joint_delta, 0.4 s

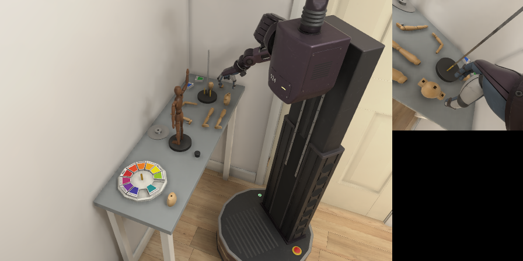R joints -67 13 44 111 43 -29 13, 50 -469 92, -1 1 -100, 71 -70 -1, 53, tips 13 6 105, 20 72 106, 5 72 105, -8 34 55, -18 33 50. Torso joints 823. Base. Camera 704 696 1042, -28 -67 -69, -92 38 0

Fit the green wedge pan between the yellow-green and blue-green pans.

R575624538293675512283501t500500500i500500500m500500500l501500500 B500500500
